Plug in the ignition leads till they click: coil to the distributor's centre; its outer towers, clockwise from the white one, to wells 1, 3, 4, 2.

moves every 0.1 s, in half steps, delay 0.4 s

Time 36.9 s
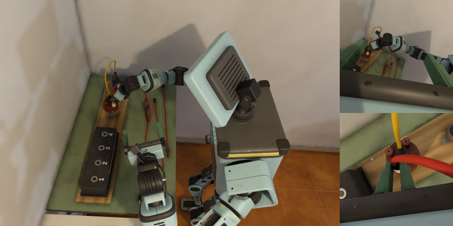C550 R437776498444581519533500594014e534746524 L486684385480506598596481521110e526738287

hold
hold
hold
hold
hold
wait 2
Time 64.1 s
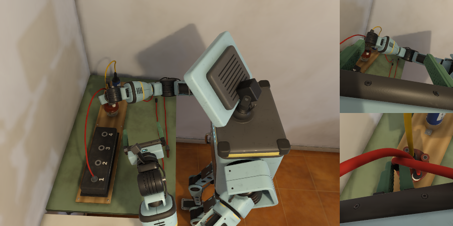C550 R426775497462575554582501557012e516746499 L486684385480506598596481521110e526738287

hold
hold
hold
hold
hold
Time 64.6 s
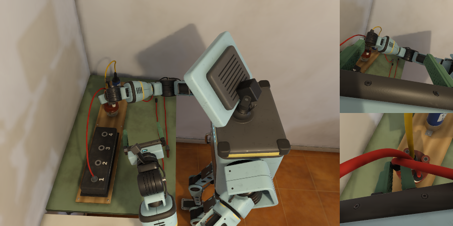C550 R426775498462575554582501557015e516746499 L486684385480506598596481521110e526738287

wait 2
R500516500
R498528501
R498530501
R498522501
R500520500
R500528500
R500534500
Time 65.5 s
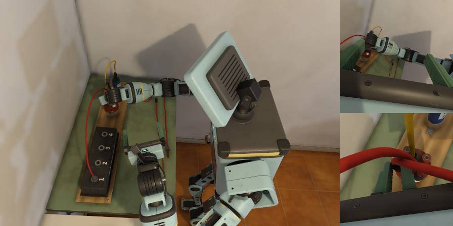C550 R426778498462575554582501557016e517748499 L486684385480506598596481521110e526738287

R500532500
R498532501498498497500
hold
hold
hold
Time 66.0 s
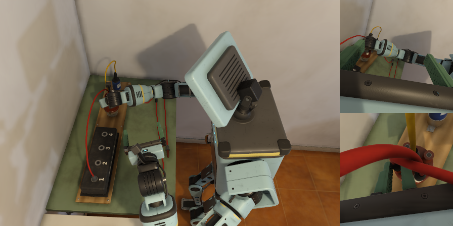C550 R426782498461574555583501556016e517749498 L487684384480506598596481520110e526738287

R500514500498500497500
R500504500499500498510
R500502500500500500506
hold
R501496502
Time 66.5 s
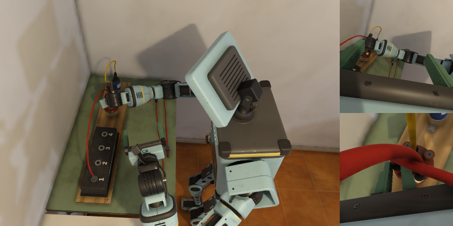C550 R426783498461574555582501557016e517750498 L487684384480506598596481521110e526738287

R502498499
R505498492
R511498484501498497500e500498504
R519494470502496496500
R529490459504496495500
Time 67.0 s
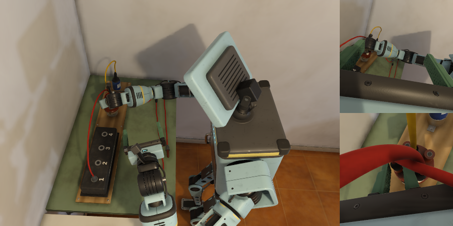C550 R426783498461574555582501557022e518750498 L487684385480506598596481521110e526738287

R538490454508494493500
R542492458510490489500
R554494470519482481500
R566492481527474472500
R570490493530470465500e511492530
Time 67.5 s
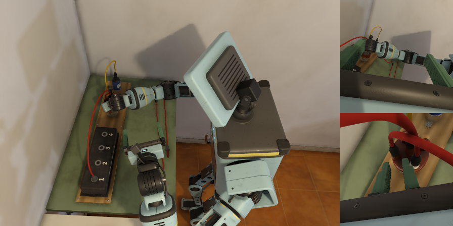C550 R432781490461573556581497559022e518751499 L487684385480506598596481520110e526738287

R567484502531470463516e502464541
R553476515528474465500e489422551
R540472527524478467500e486402550
R535468535521480469500e491404543
R540458543523478460500e500402542
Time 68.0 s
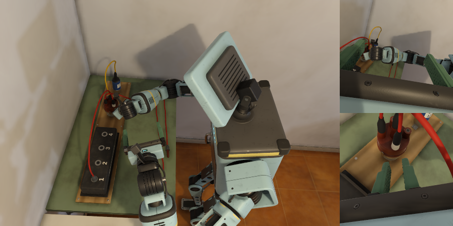C550 R448779484464568564561466571023e521752503 L487684385480506598596481520110e526738287

R546448554526476454500e509398541
R547442558524474451500e518402541
R549444557521474450500e524412537
R548444555520474448500e530422534
R548446555519476446500e535426530
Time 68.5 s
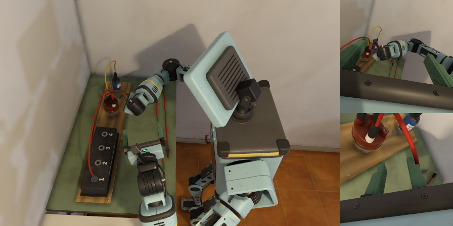C550 R460769493469562572527433569038e519728516 L486684385480506598596481520110e526738287

R546462554516476446500e534432526
R545480555512476446500e537446527
R542522558509476445500e535482528
R538560559507474446500
R538588559506474445500
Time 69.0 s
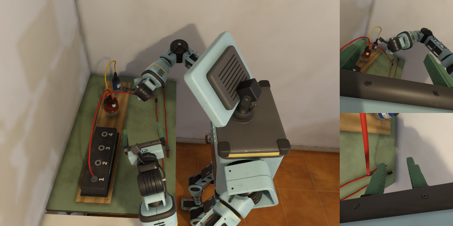C550 R473754508479559578473420554038e527705527 L487684385480506598596481520110e526738287

R538600559504474444500
R536602560500472446500
R536602560497472445500
R538600559497472448500e523548519
R536600555495472449500e529560520
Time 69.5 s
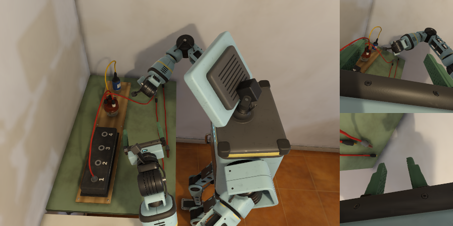C550 R485768524491560579425444534038e535702534 L486684385480506598596481521110e526738287

R530590550496476458500e522556513
R519572540496482470500e515540505
R510550524497490483500e508528502
R504528511498496492500e505518501
R500512504
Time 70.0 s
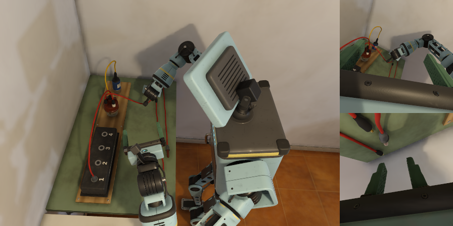C550 R494796541501564577401489511038e541714539 L486684385480506598596481521110e526738287

hold
hold
hold
R503506501492504502500
R504514502483510503500
